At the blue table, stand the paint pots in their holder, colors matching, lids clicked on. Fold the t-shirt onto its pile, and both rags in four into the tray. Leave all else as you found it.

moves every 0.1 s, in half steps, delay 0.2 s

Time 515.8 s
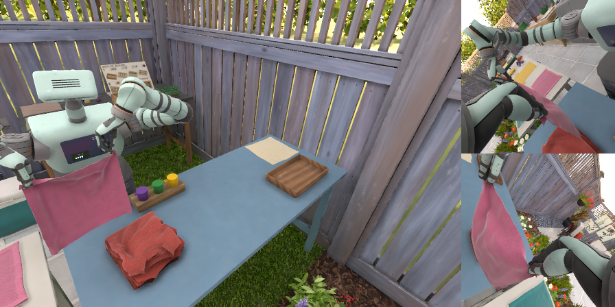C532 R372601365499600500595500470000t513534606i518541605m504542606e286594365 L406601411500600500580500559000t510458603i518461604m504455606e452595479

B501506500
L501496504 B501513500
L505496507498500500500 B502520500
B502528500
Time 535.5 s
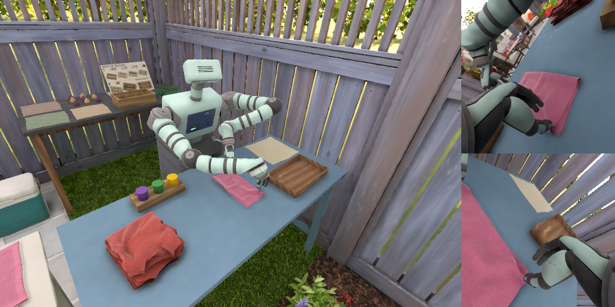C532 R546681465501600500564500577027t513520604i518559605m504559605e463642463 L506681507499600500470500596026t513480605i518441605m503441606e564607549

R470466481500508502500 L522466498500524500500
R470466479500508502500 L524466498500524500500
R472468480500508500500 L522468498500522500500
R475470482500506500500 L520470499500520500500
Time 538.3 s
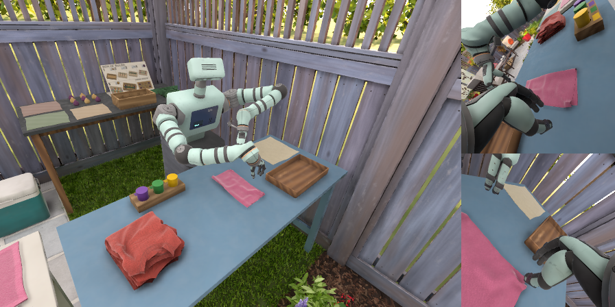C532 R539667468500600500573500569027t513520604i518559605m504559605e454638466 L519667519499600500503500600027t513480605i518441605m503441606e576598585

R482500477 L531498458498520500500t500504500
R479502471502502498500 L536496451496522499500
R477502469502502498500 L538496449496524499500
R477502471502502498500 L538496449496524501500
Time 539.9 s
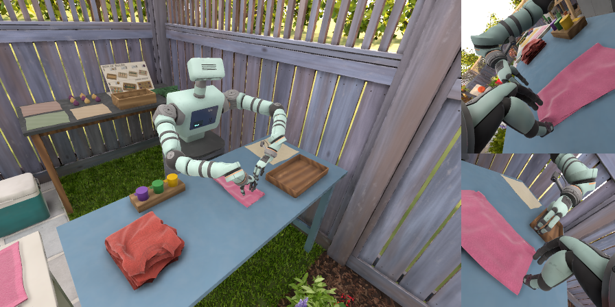C532 R527677449507600505577492564031t513517604i518561605m503561605e444645463 L544676476494600494564509577035t513485605i518437605m503437606e572624567

R498510498 L505512479498510498500
R498502500500500498500
hold
hold
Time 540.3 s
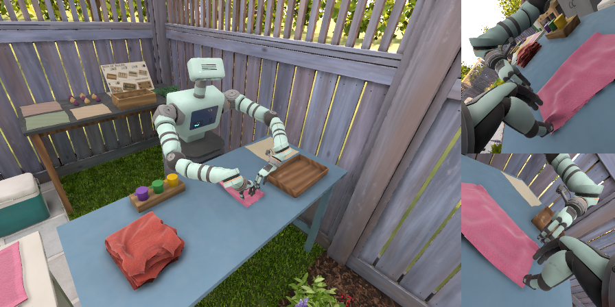C532 R527682447508600506577490563031t513517604i518561605m503561605e444647464 L546682467492599493572510568035t513485605i518437605m503437606e564631557

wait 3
R499496504
L499496504
R499496504
hold
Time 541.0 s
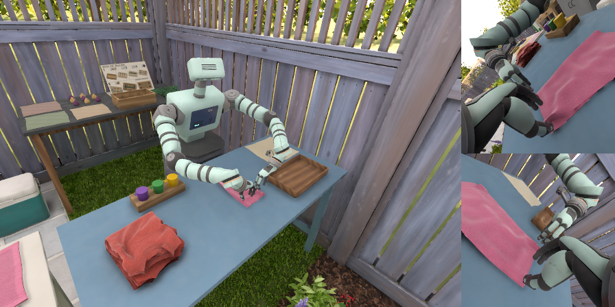C532 R527682447508599506577489563031t513517604i518561605m503561605e444647464 L546682467492599493573510568035t513485605i518437605m503437606e564631557

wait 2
Re503480493
Re498462486
Re497454484
Re502456488
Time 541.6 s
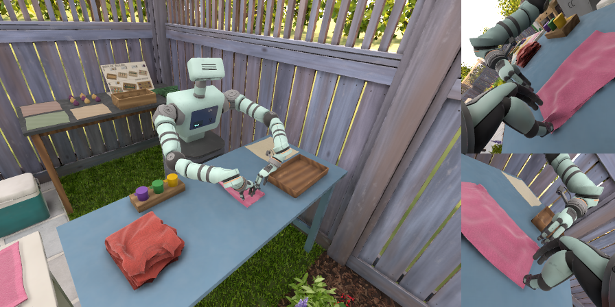C532 R527682447508599506577490563031t513517604i518561605m503561605e444645463 L546682467492599493573510568035t513485605i518437605m503437606e564631557

Re505456491
Re509456494
Re511458496
Re514462500
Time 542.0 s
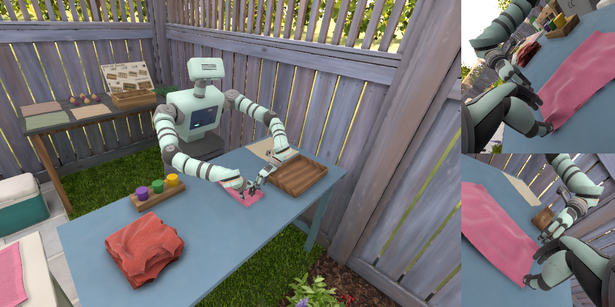C532 R527682447508599506577490563031t513517604i518561605m503561605e442635460 L546682467492599493573510568035t513485605i518437605m503437606e564631557

Re514474502
hold
hold
hold
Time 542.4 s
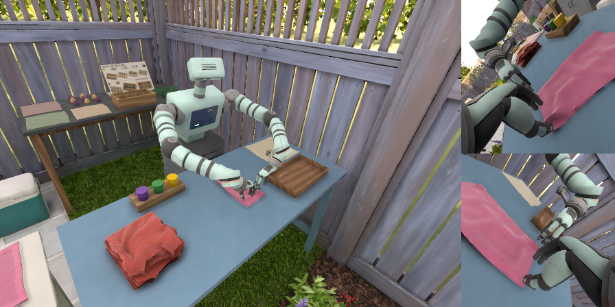C532 R527682447509599506577489563031t513517604i518561605m503561605e442626459 L546682467492599493573510568035t513485605i518437605m503437606e564631557

R499500504 L498500502
R497504505 L498504502
R497512505 L498510502
R497518505500498502500e511528506 L498516502
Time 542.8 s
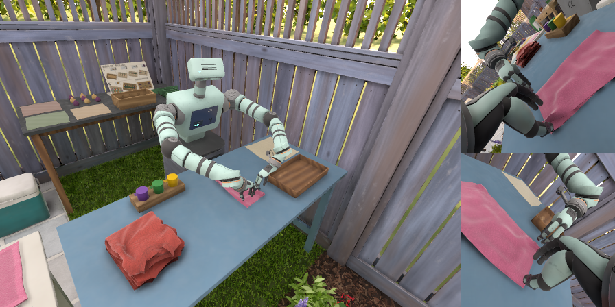C532 R527682447508599506577489563031t513517604i518561605m503561605e442626459 L546682467492599493573510568035t513485605i518437605m503437606e564631557

R495520505e511532506 L498522502
R495520505500498500500e509528507 L498522502
R497520505500496500500e512526510 L496518503
R495520505e513526508 L497518505
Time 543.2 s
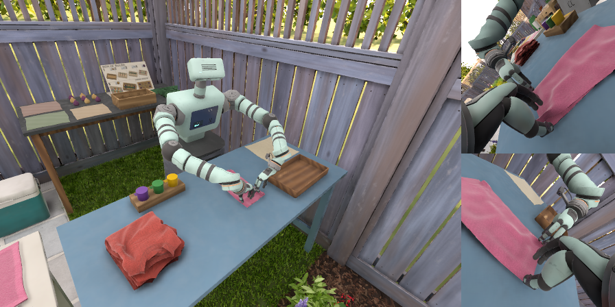C532 R526687447508599507576490564031t513517604i518561605m503561605e443630459 L546687467492599493573510568035t513485605i518437605m503437606e563634556

R497514505e509520507 L498514502
R499506504e509516507 L498508502
hold
R496498503
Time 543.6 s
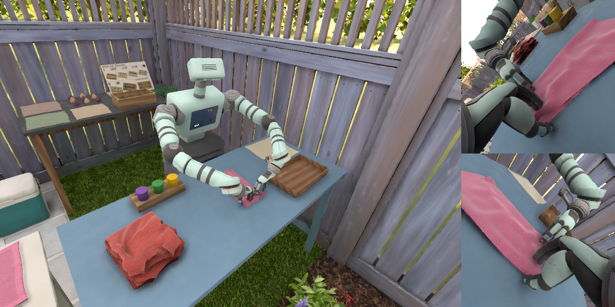C532 R526691448507599507575490565031t513517604i518561605m503561605e443635460 L546691467492599493573510568035t513485605i518437605m503437606e562636556

hold
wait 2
R501498504t500505500i500496500m500495500 L498498502t501494500i500505500m500506500
L498498500
Ri500496500m500495500e509514507 L496498501m500506500
